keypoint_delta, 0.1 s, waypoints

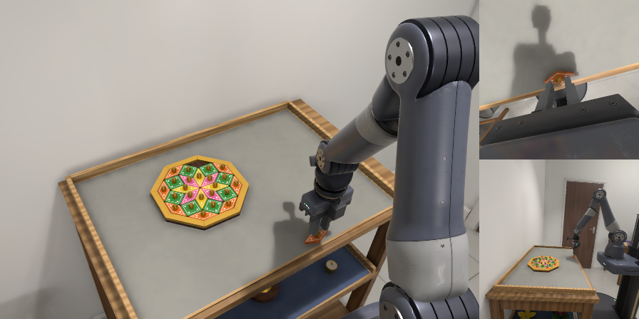R 218 782 633, 0 100 0, 85 0 52, 24. Base. Camera 831, 3 67 74, 100 -4 0

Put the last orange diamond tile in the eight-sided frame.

R500508499499501502500500502 B501499501
